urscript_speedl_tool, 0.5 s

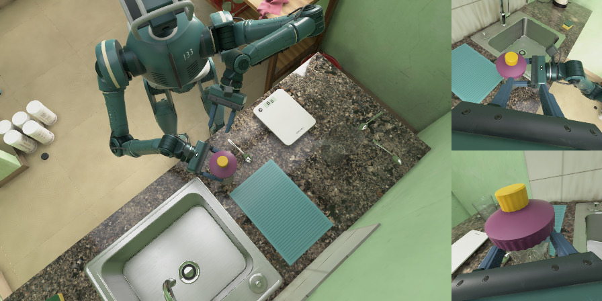R -50 1023 295, 91 28 -32, -34 1 -94, 78. L -58 897 402, -29 65 -70, -91 2 41, 50. Base. Camera 2074, -4 94 33, 100 4 0

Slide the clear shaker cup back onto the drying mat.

speedl(in_tool([0.049, -0.007, 0.210, 0.14, -0.02, -0.05]), a=5) # right
rq_move(106) # right
speedl(in_tool([-0.046, 0.000, -0.059, 0.00, 0.00, 0.00]), a=5) # left
rq_move(139) # left
set_base([0.000, 0.000, 0.000])
